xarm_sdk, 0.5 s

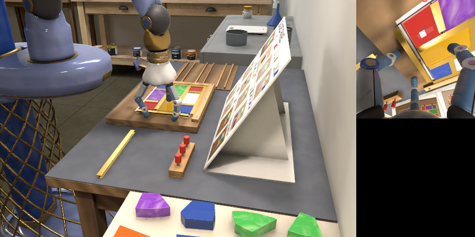R 463 -113 32, 1 4 -100, 86 51 3, 99, tips 0 -44 147, 67 39 143, -45 22 147. Base. Camera 738 -930 435, -24 86 -45, 97 26 -2
arm.set_servo_cartesian([463.1, -112.6, 31.8, 178.4, -2.0, 121.0])
arm.set_gripper_position(592)
arm.move_thumb(0.0, -44.2, 146.8)
arm.move_index(67.2, 38.9, 143.3)
arm.move_middle(-45.4, 22.2, 146.7)
base.move(0.0, 0.0, 0.0)

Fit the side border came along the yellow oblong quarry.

arm.set_servo_cartesian([462.6, -106.1, 39.4, 177.0, -5.6, 120.7])
arm.set_gripper_position(221)
arm.move_thumb(0.0, -21.8, 140.8)
arm.move_index(28.4, 16.5, 146.3)
arm.move_middle(-14.6, 8.4, 139.3)
base.move(0.0, -0.2, 0.0)
